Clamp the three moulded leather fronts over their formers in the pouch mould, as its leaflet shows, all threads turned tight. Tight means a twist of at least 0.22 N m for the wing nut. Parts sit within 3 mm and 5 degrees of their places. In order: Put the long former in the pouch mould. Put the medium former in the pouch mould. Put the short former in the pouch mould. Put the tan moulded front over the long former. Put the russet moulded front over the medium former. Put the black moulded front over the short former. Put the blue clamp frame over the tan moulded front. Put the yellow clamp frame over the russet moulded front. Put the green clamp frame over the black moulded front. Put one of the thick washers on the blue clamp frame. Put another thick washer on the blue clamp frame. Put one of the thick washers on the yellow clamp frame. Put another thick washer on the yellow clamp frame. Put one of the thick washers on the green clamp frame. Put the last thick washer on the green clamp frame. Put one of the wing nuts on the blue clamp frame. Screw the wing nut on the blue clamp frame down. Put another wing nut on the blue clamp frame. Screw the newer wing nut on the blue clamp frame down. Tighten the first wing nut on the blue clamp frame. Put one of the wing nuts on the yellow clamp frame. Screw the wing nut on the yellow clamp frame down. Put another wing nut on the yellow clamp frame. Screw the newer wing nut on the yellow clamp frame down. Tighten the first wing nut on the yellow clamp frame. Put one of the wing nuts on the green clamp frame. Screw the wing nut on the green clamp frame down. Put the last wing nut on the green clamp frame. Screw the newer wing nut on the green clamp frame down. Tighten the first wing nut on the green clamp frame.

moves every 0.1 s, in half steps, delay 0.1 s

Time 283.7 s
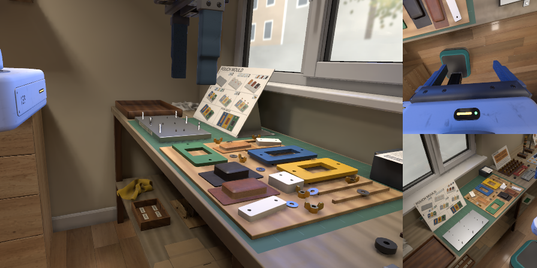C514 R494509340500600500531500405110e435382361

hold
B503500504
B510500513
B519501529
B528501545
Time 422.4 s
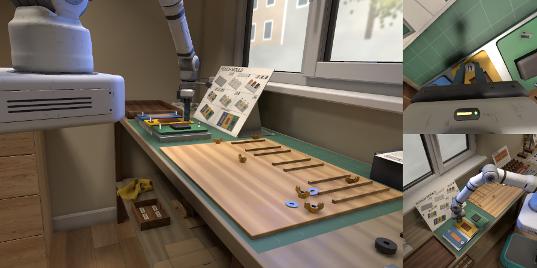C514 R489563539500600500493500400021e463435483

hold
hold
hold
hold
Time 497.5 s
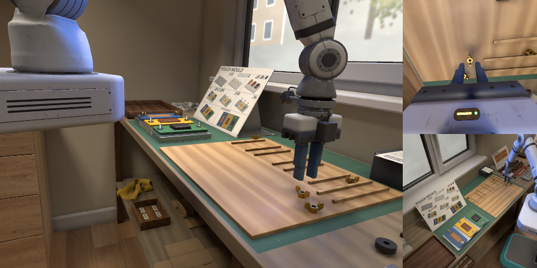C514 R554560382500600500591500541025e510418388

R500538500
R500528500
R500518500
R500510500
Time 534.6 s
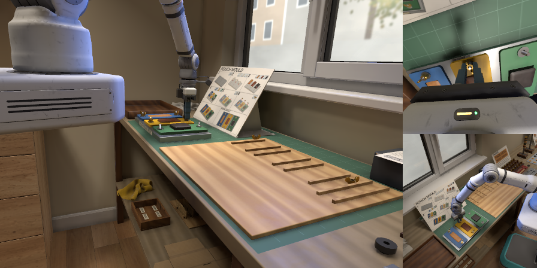C514 R489561539500600500515500401014e463434482

R500500500501612498500
R500500500502612501500
R500500500502614501500
R500500500500614500500
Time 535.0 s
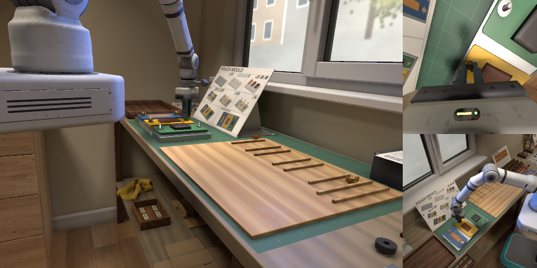C514 R489561539500600500440500420014e462434482

R500500500500606500500
R500500500501570498500
hold
hold
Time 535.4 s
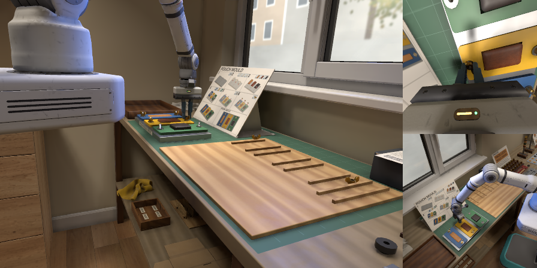C514 R489561539500600500404500473014e462433482

R500500500500506500500
hold
hold
R500500500500504500518
hold
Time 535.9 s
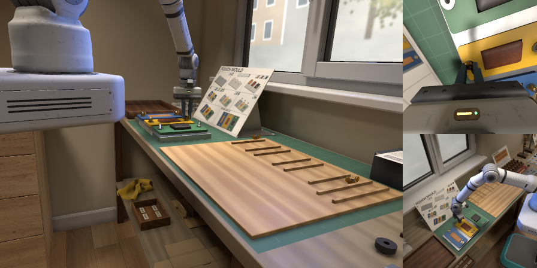C514 R489561539500600500403500478014e462434482

hold
hold
hold
hold
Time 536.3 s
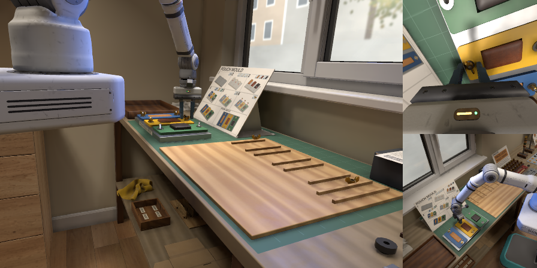C514 R489561539500600500402500479032e462434482

hold
hold
R498474499500492500500
R494454498500480500500
R485456493500458500500
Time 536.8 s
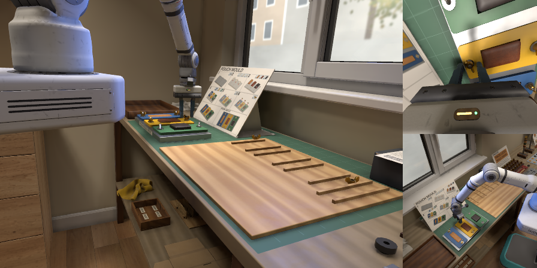C514 R489558540500600500403500475032e462432482

R477474487500440500500
R473486486500432500500
R470490487500430500500
R468494486500430500500
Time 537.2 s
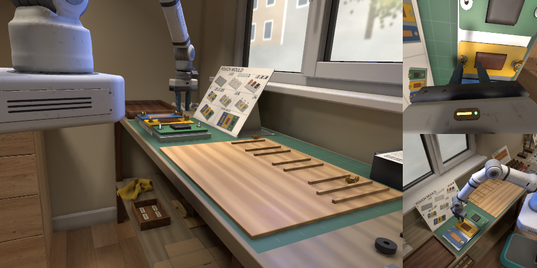C514 R484553537500600501422501437032e459425479

R469496484500430500500
R471496485500430500500
R470496487500430500500
R468498486498430499500
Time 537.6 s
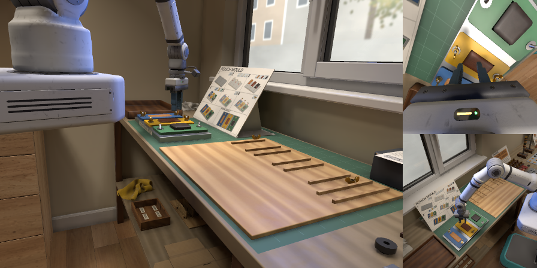C514 R478552534500600501463501407032e456421478

R468500486498430499500
R470498487499430502500
R469498484499430502500
R471500485500430500500
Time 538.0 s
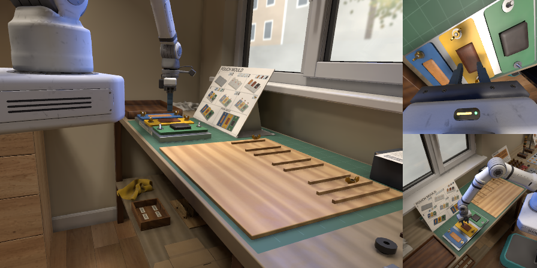C514 R472551532500600500507500400032e453419478

R468500486500430500500
R470500487500430500500
R469500484500430500500
R471500485500430500500
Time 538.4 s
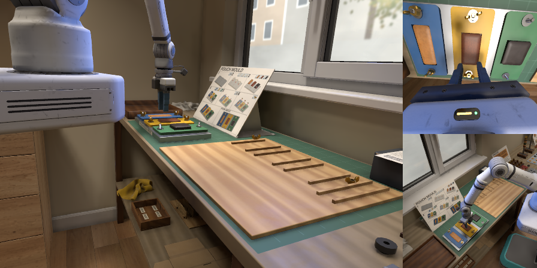C514 R465552528500600500561501420032e449416478

R468500486500430500500
R468500486500430500500
R470502487500432500500
R471504485498442499500
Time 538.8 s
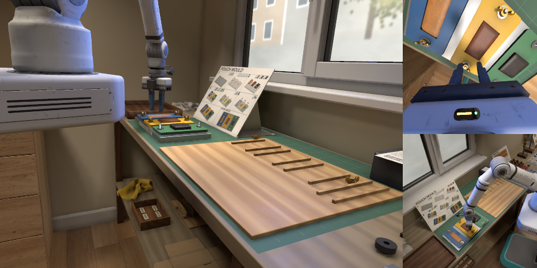C514 R458552525499600500592501460032e446414477

R473508486498456499500
R482506491500476500500
hold
hold
